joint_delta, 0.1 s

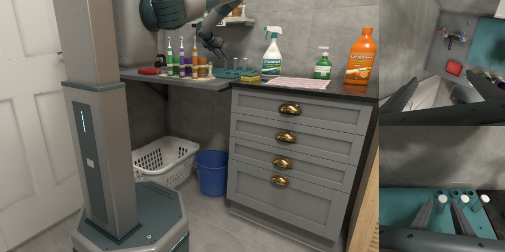R joints 110 16 -126 103 -134 69 115, 770 -89 970, 78 -13 -61, -17 -99 0, 45. L joints 158 28 -128 95 130 -103 70, 497 263 1335, 7 31 -95, 42 -87 -25, 128. Torso joints 665. Base. Camera -654 -836 1093, 76 55 -35, 58 -81 -1

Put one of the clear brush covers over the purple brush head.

R492498498486495492496500 L500500500500500500500500 B500500500
